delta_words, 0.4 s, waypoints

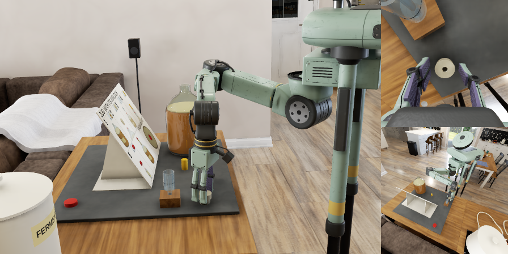R 17 584 1167, -5 100 2, 45 0 89, 60. Base. Camera 633, -1 31 95, 100 4 0

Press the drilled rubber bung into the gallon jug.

R right 0 close 51 B500500500
